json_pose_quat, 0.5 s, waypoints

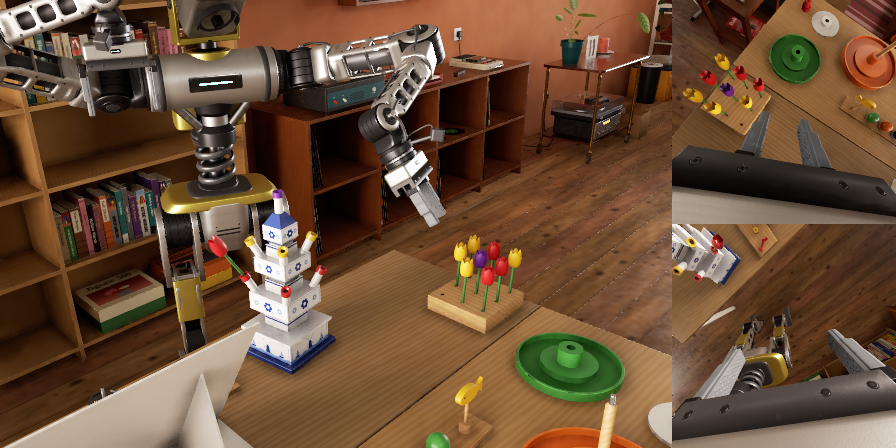R 240 -200 1237, 0 0 -100, 0 -100 0, 110. L 525 333 1026, 39 40 -83, 72 -69 1, 38. Base. Camera 1525 -210 1505, -87 29 -40, 33 94 -3
{"right": {"position": [0.240, -0.200, 1.237], "rotation": [0.001, -1.000, 0.000, 0.000], "gripper": 0.110}, "left": {"position": [0.525, 0.333, 1.026], "rotation": [0.112, -0.878, -0.378, -0.272], "gripper": 0.038}, "base": [0.000, 0.000, 0.000]}

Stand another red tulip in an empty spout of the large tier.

{"left": {"position": [0.550, 0.452, 0.909], "rotation": [0.101, -0.881, -0.329, -0.323]}}
